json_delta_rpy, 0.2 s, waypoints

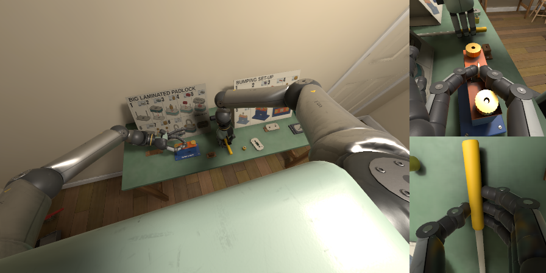R 468 -258 873, -14 -16 -98, 0 99 -16, 12, tips 0 -17 145, 23 13 146, 0 13 146, -23 12 147. L 486 -7 954, -23 -91 -34, -97 26 -4, 0, tips 0 10 145, 23 -82 143, 0 -6 147, -23 -82 143. Base. Head -16 58. Camera 121 -20 1600, 50 -15 -85, -28 -96 0

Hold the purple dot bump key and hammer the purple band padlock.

{"right": {"position": {"x": -0.9, "y": 0.2, "z": 0.1}, "rotation": {"roll": -0.9, "pitch": 0.3, "yaw": -0.5}, "grip": 0.00, "thumb": {"thumb_x": 0.0, "thumb_y": 21.6, "thumb_z": -9.9}, "index": {"index_x": 0.0, "index_y": -11.8, "index_z": -4.6}, "middle": {"middle_x": 0.0, "middle_y": -12.1, "middle_z": -4.9}, "ring": {"ring_x": 0.0, "ring_y": -9.9, "ring_z": -3.9}}, "left": {"position": {"x": 0.7, "y": 0.5, "z": -0.1}, "thumb": {"thumb_x": 0.0, "thumb_y": -7.7, "thumb_z": -2.9}, "index": {"index_x": 0.0, "index_y": -0.1, "index_z": -0.1}, "middle": {"middle_x": 0.0, "middle_y": 6.3, "middle_z": -2.6}, "ring": {"ring_x": 0.0, "ring_y": 0.1, "ring_z": 0.1}}, "base": {"forward": 0.0, "left": -0.1, "turn_left": 0.0}, "head": {"pan": 0.1, "tilt": -0.1}}
